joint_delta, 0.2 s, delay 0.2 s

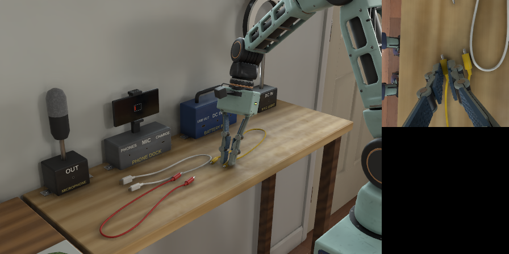R joints 9 22 1 109 21 61 -128, 449 22 23, -10 33 -94, 96 28 0, 11. Torso joints 249. Base. Camera -254 838 575, 66 -64 -40, -70 -72 -1

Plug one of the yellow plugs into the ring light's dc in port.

R549475461459510553552495 B500500500
